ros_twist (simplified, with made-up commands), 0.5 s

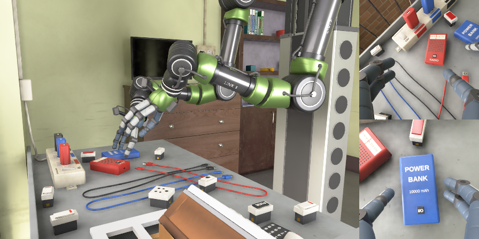R 581 -169 750, 44 3 -90, 6 -100 0, 82, tips 0 -50 145, 12 49 146, -12 49 146. L 587 26 853, 63 -25 -74, -65 -68 -33, 79, tips 0 49 146, 12 -48 147, -12 -47 147. Base. Camera 796 774 1003, -41 -90 -16, -91 42 0

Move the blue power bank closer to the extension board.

right_twist: {linear: {x: 0.003, y: 0.002, z: -0.006}, angular: {x: 0.00, y: 0.00, z: 0.00}}
right_gripper: {position: 0.075}
right_thumb: {thumb_x: 0.000, thumb_y: 0.010, thumb_z: 0.000}
right_index: {index_x: 0.000, index_y: -0.011, index_z: 0.000}
right_middle: {middle_x: 0.000, middle_y: -0.011, middle_z: 0.000}
left_twist: {linear: {x: 0.000, y: 0.000, z: 0.000}, angular: {x: 0.00, y: 0.00, z: 0.00}}
left_gripper: {position: 0.079}
left_thumb: {thumb_x: 0.000, thumb_y: 0.000, thumb_z: 0.000}
left_index: {index_x: 0.000, index_y: 0.000, index_z: 0.000}
left_middle: {middle_x: 0.000, middle_y: 0.000, middle_z: 0.000}
cmd_vel: {linear: {x: 0.000, y: 0.000}, angular: {z: 0.000}}
